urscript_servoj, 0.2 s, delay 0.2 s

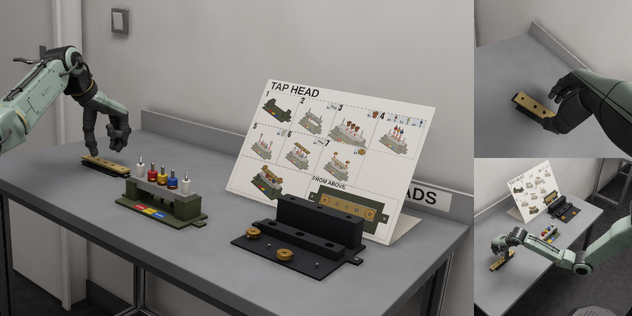R joints -32 20 94 -16 -80 23, 631 296 62, 2 0 -100, 99 11 2, 47, tips 20 23 149, 31 89 150, 8 89 150, -13 48 79. Torso joints 676. Camera -70 -858 453, 69 66 -29, 71 -71 6
servoj([-0.5517, 0.3507, 1.6491, -0.2714, -1.3903, 0.4064])
rq_move(151)
set_thumb([0.020, 0.023, 0.149])
set_index([0.031, 0.089, 0.150])
set_middle([0.008, 0.089, 0.150])
set_ring([-0.013, 0.048, 0.079])
set_torso([0.676])

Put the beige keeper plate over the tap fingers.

servoj([-0.5532, 0.3307, 1.5786, -0.2781, -1.3030, 0.4331])
rq_move(186)
set_thumb([0.020, 0.032, 0.149])
set_index([0.031, 0.081, 0.150])
set_middle([0.008, 0.081, 0.150])
